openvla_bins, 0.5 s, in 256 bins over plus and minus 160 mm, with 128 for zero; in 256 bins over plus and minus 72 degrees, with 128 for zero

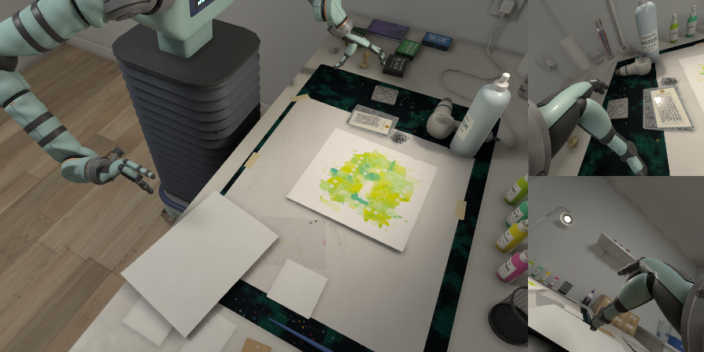R -254 17 826, 86 49 10, 31 -35 -88, 61, tips 13 -11 103, 13 89 104, 5 36 62. L 286 -321 1109, 6 87 49, -100 8 -1, 81, tips 13 31 89, 18 -110 90, 4 -111 91. Camera 776, -1 -63 -78

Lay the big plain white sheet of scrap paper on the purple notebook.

127 121 120 128 128 128 194 128 128 128 128 128 128 128 128 128 128 128 128 128 128 128 255 128 128 128 128 128 128 128 128 128
